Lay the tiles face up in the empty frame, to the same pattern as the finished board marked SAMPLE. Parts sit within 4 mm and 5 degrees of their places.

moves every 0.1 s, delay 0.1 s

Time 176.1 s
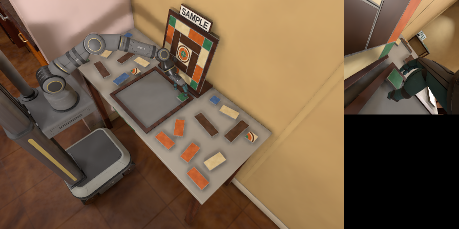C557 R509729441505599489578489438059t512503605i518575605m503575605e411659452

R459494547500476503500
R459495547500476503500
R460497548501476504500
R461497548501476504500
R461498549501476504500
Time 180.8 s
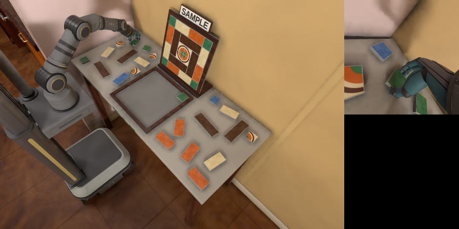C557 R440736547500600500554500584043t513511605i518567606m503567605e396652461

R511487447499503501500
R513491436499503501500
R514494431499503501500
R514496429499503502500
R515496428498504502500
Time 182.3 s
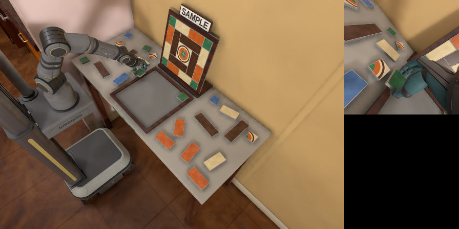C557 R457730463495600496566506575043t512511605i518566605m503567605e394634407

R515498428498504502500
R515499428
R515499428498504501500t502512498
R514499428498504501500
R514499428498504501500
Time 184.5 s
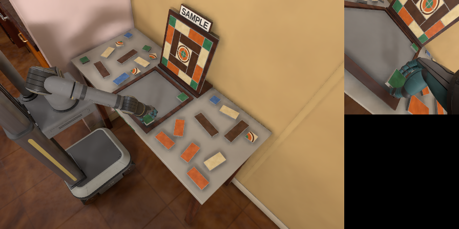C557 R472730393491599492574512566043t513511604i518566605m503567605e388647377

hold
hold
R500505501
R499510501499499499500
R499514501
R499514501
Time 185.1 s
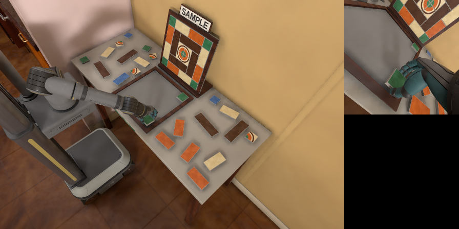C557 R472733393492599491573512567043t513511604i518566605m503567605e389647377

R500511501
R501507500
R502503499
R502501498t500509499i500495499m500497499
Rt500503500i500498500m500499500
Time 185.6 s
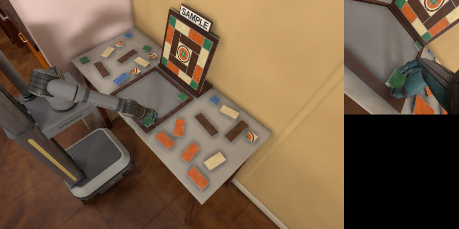C557 R472736393492599491573512567044t513511604i518567605m503567605e390649376

R500500499t500499500i500501500m500501500
R498500499t500499500i500501500m500501500
R497500498t500498500i500502500m500502500
R496500497t500498500i500502500m500503500
R496499497t500496500i500503500m500504500
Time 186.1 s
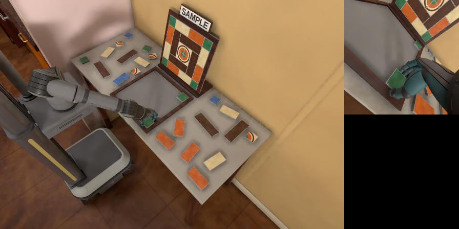C557 R471736392492599491573512567048t513509604i518569605m503569605e389649376

R497499497t500497500i500503500
hold
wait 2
R501499501
R502497502t500497500i499502500m500502500
R505489502500502500500
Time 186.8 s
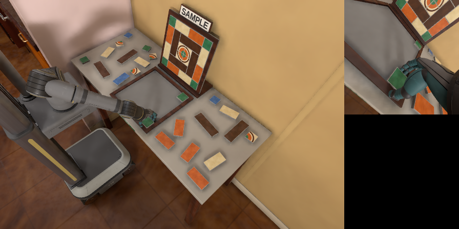C557 R470736391492599491573512567055t513506604i518573605m503573605e388648376

R509480501500504499500t500498500
R518478499501510498500i500501500
R526481497501516497500
R532487495501521497500
R535491495501523497500
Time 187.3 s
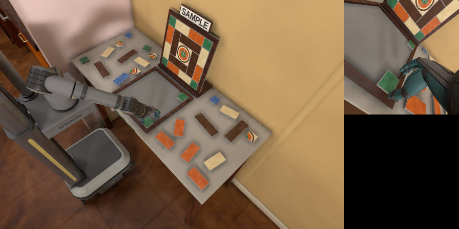C557 R478728391493600493583509555059t513504604i518575605m503575605e390646380

R536495495501523496500
R536497495501523496500
R536499495501523496500
R536500495501524497500
R536501495501524497500
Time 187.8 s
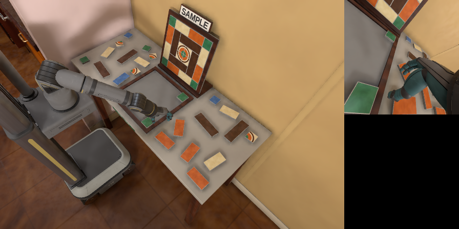C557 R491727389496600497596505528059t513504604i518575605m503575605e399647387

R536503495501524497500
R536505495501523497500
R535508495501522497500
R530511496500518497500
R523513497500512498500
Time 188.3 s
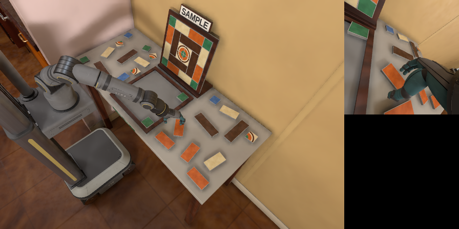C557 R507730386499600501600501493059t513504604i518575605m503575605e410651396

R514511499
hold
R502502500
hold
hold
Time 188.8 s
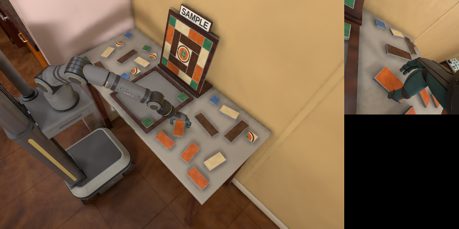C557 R511733386500600500599500488059t513504604i518575605m503575605e413654397

R500500500500501500500
R500501500
R500505500
R500511500499501500500
R500514500
R500514501
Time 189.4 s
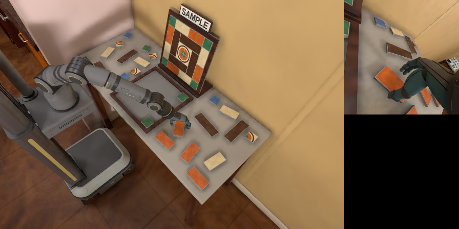C557 R511735386500600500599500486059t513504604i518575605m503575605e414655398

R500512501
R500509501t500503500i500498500m500497500
R501506500t500509500i500492500m500492500
R501504500t500512500i500488500m500488500
Rt500511500i500488500m500489500
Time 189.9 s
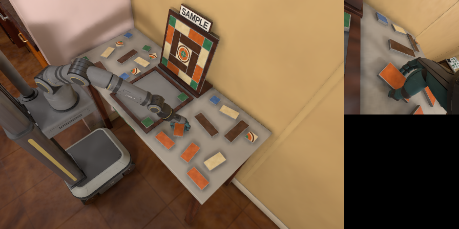C557 R511739386500600500599500486046t513510605i518569605m503569605e415657398

Rt500502500i500500499m500500499
Rt500506499i500499499m500500499
Rt501511499i500497500m500499499
hold
Rt501511499i500493500m501495500
R500494502i500492499m501494499
R499483504
R498477514501496499500t500511499
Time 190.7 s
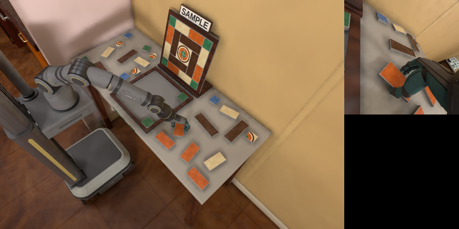C557 R511738386500600500599500486043t513512605i518567605m504568605e415656398

R496478530501489498500
R495484543502482498500
R494489551502478498500
R493492553502476497500e492497488
R493494555502475497500e494500488
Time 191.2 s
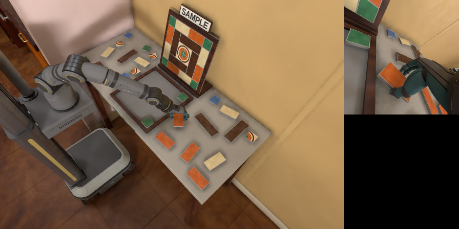C557 R509732402502600502600497509043t513511605i518567605m504567605e411651397

R493495555501475496500e496503488
R493496555501475497500
R493496555501475496500
R492497555501475496500
R493497555501476496500
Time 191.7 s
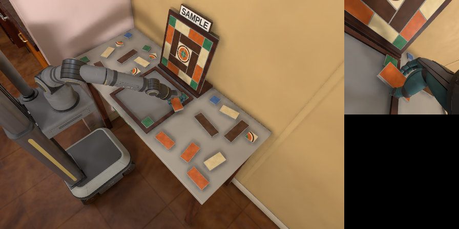C557 R506730423506600504591493540043t513511605i518567605m504567605e411653393

R493499554501476496500
R494501549501479497500t502512498i500494499
R495503541501485498500
R496503529501492499500
R498502516501496499500
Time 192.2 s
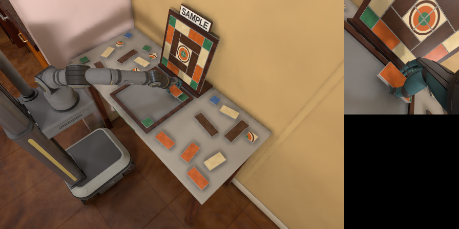C557 R503731443509599507576488564043t514511604i518567605m504567605e414658394

R499501507
hold
hold
R500499500
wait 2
R499499499t499512499m499496500
hold
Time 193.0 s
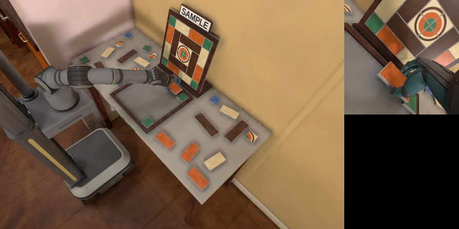C557 R503731445509599508574487566043t514512604i518567605m504567605e414658394

hold
hold
hold
R500503501498500499500
R501507502497500498500
R501511503497500498500
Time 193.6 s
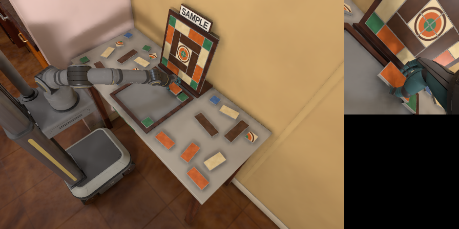C557 R503732445510599507574488566043t513512605i518567605m503568606e414658394

R500512502
R500510501499500499500
R500506500
R501503499
R502501497t501509499i500495500m500496499
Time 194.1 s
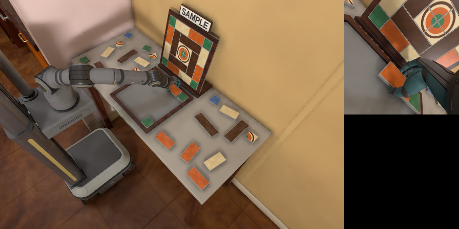C557 R503736446512599505574488566043t513512605i518567605m503568606e415659395

Rt500503500i500498500m500499500
R501499499t500499500i500501500m500501500
R502499502t500499500i500501500m500502500
R503499503t500498500i500502500m500502500
R504499505t500498500i500503500m500503500
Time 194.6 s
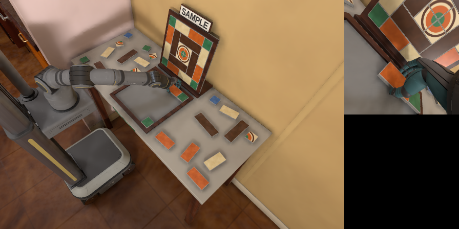C557 R504736445512599505574488566046t513510605i518568605m503569606e416659395

R505500505t500497500i500503500m500503500
Rt500497500m500503500
hold
R501500501t500501500
Rt500502500
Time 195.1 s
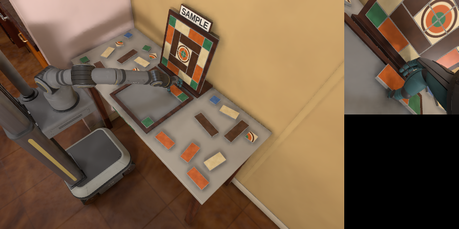C557 R505736446512599505574488566056t513504604i518571605m503573606e417660396

Rt500503500
Rt500504500
R499499499
R498498498t500505500
R495493500t500501500i500503500m500503500
R493485505
R485480515500499501500m501502500
R475479529499497502500t500498500
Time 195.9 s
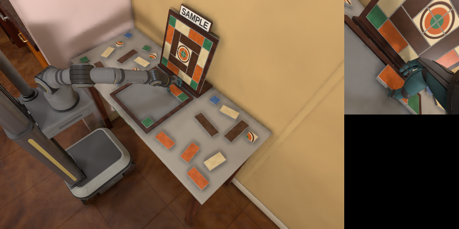C557 R503732447512599505574488566057t513506604i518574605m503575606e415657396

R464484542498496503500
R458488551498495503500
R454493554498495503500
R453496555498495504500
R452498556498494504500
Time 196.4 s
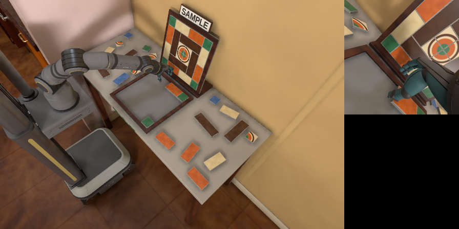C557 R486727467508600503570492571058t513504604i518574605m504575606e409645407

R453500556498494504500
R452501556498494504500
R452503556498495504500
R454505554499495503500
R458507550499495503500
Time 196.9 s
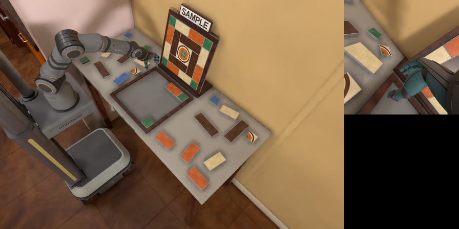C557 R466728490502600501564498577058t513504604i518574605m504575606e403638422

R465510541499496503500
R474512531
R483511520
hold
R497503504
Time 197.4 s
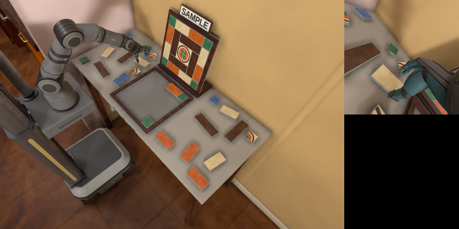C557 R455732502500600500562500579058t513504604i518574605m504575606e401638432

hold
hold
hold
R501505500
R501511499
R501514499
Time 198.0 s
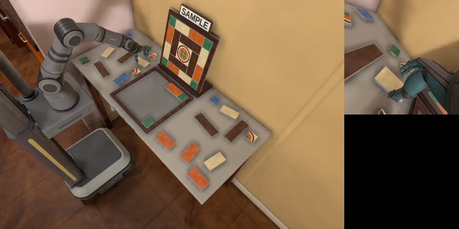C557 R455734502500600500562500579058t513504604i518574605m504575606e401639433

R500514499
R500512500
R500509500t500503500i500497500m500497499
R501506500t500509500i500491500m500492499
R501504500t500512500i500488500m500488500
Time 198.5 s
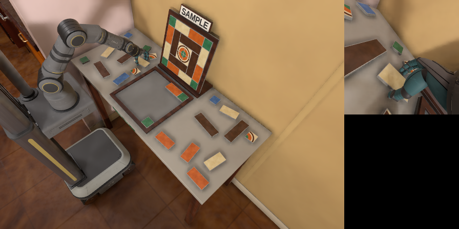C557 R455739502500600500562500579053t513507604i518571605m504572605e403641435

Rt500507500i500493500m500491500
R500501500t500503500i499499500m500501500
Rt501507499i499497499m500501499
Rt501511499i499495499m500500499
Rt501510499
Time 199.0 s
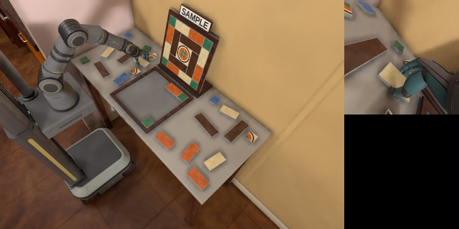C557 R455739502500600500562500579044t513512604i517567605m504569605e403641435

Rt501511499i500492500m500495500
R500495500
R500486500
R496478502499502501500i500492499
R489472506497506503500
R480471511495510505500
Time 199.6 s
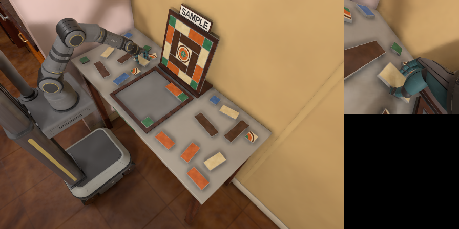C557 R453733503498600498564503577043t513511605i518567605m504567605e400638434

R474475515494512506500
R474482515494512505500e476491515
R477490513495509504500
R484495508
R491499505
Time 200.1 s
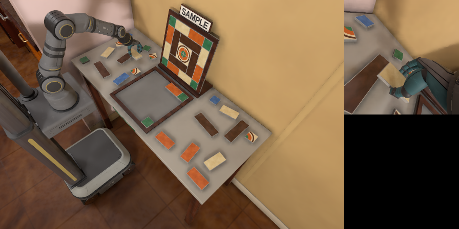C557 R444727508491599492573512567043t513511605i518567605m504567605e390635440

hold
hold
hold
hold
B497496500
B493489500
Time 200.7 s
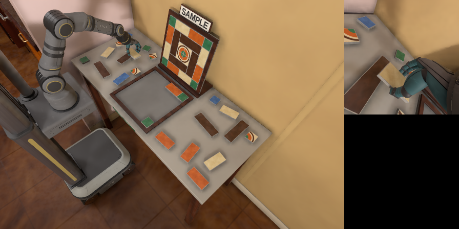C557 R443727508491599492573512567043t513511605i518567605m504567605e390635440

B487480500
Rt500512499m500497499 B482473500
B477466500
B473459500
B470453500
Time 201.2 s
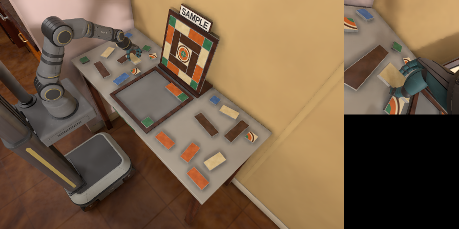C557 R446727490491599492573512567043t512511605i518567605m504568605e393635421

B467449500
B464445500
B462443500
B462442501
B462442501
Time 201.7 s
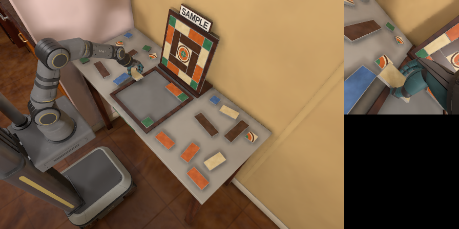C557 R450727458491599492573512567043t512511605i518567605m504568605e398635386

B463443500
B464445500
B467449500
R500499500 B470454500
B473459500
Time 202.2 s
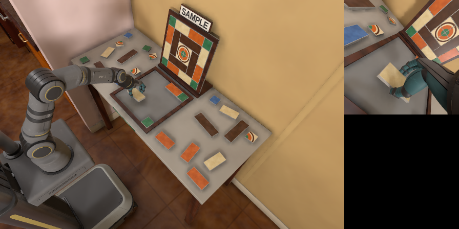C557 R456727424491599492573512567043t512511605i518567605m504568605e404634353

B477466500
B482473500
B488481500
B493489500
hold
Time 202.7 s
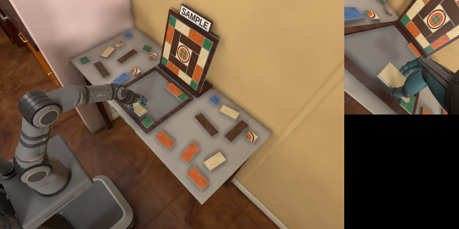C557 R459727405491599492573512567043t512511605i518567605m504568605e406634337

hold
hold
hold
hold
R501505500501501500500
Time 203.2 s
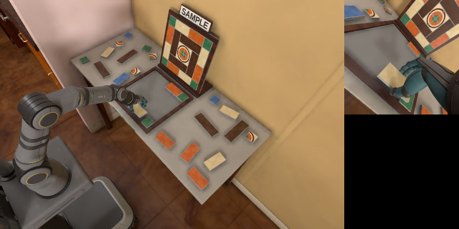C557 R459727406491599492573512567043t512511605i518567605m504568605e406634337

R502511500
R503515500501502500500
R503516501
R503515500501501500500
R502514501
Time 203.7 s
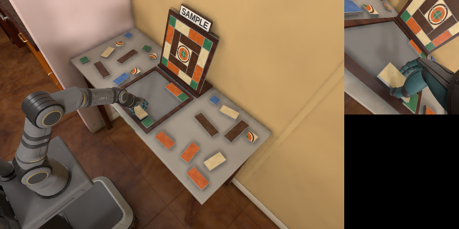C557 R459733406491599493575511566043t512511605i518567605m504568605e408636340

R501511500
R501507500
R501503498
R502501497t501509499i500494499
Rt500503500i500498500m500499500
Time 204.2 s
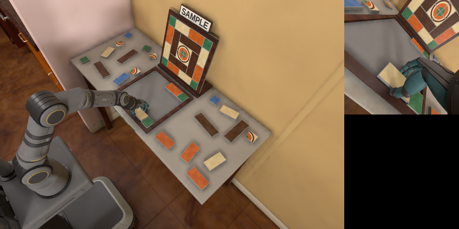C557 R460736406491599494575511566043t512511605i518567605m504568605e409637341

R501499499t500499500i500501500m500501500
R499499498t500499500i500501500m500502500
R497499497t500498500i500502500m500502500
R496500496t500498500i500502500m500503500
R495500496t500496500i500503500m500503500
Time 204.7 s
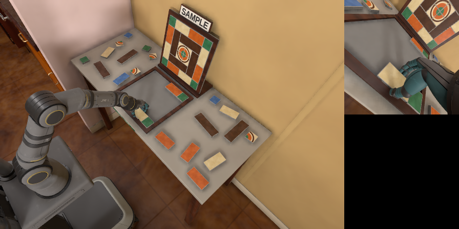C557 R459736405491599494575511566048t512509605i518570605m504570605e408637341

Rt500497500i500503500
hold
hold
R500500499
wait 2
R501499500i499498500
R503497500t500497500i499501500m500502500
R506489497i499502500
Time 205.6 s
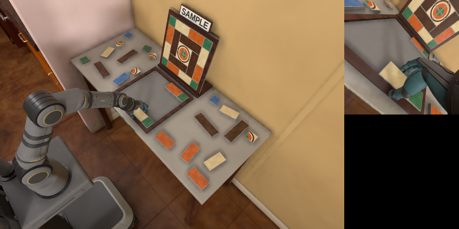C557 R459736404491599494575511566055t512506605i518573605m504574605e408636340

R510482491m500503500
R520480478501500499500i500501500m500501500
R530483465
R539487454501500498500m500499500
R543491448501500498500
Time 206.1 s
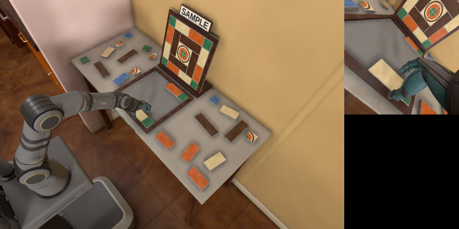C557 R467729395492600494575510566059t512504605i517575605m504576605e409634332

R546494446501501498500
R546496445
R547497445501500498500
R546498444502500498500
R547498444
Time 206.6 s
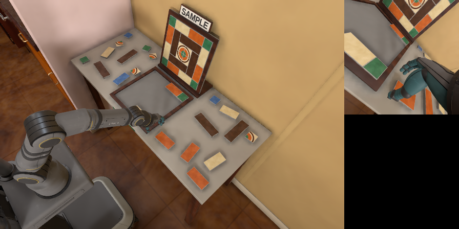C557 R486727373495600496575507566059t512504605i517575605m504575605e417637318

R547499444502500498500
R546500445
R546501445501500498500
R546502445501501498500
R546503444501501498500e519530469
